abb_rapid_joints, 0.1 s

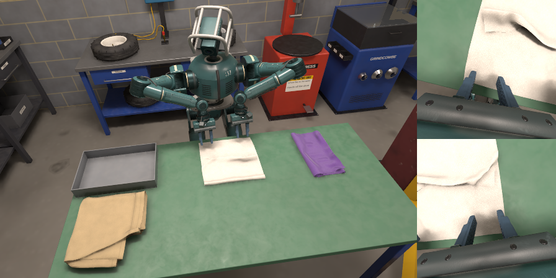R joints 122 36 -121 132 -98 65 95, 381 -121 874, 32 2 -95, 0 -100 -2, 43. L joints 118 27 -116 131 -99 68 104, 367 80 868, 34 0 -94, -1 -100 0, 43. Torso joints 285. Base. Camera 1357 -256 1823, -72 11 -69, 19 98 -5
T_ROB_R: MoveAbsJ [122.3,36.0,-121.2,132.1,-97.6,64.6,95.2], vmax, fine, tool0;
T_ROB_R: g_MoveTo 43.3;
T_ROB_L: MoveAbsJ [118.4,27.0,-116.3,131.3,-99.2,68.2,103.7], vmax, fine, tool0;
T_ROB_L: g_MoveTo 43.0;
Set_torso [285.2];
Set_base [0.0,0.0,0.0];

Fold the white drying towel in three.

T_ROB_R: MoveAbsJ [122.1,34.9,-119.8,128.1,-93.3,65.1,91.5], vmax, fine, tool0;
T_ROB_R: g_MoveTo 47.3;
T_ROB_L: MoveAbsJ [118.1,26.2,-115.6,130.4,-98.3,68.1,103.0], vmax, fine, tool0;
T_ROB_L: g_MoveTo 47.0;
Set_base [0.1,0.0,0.0];
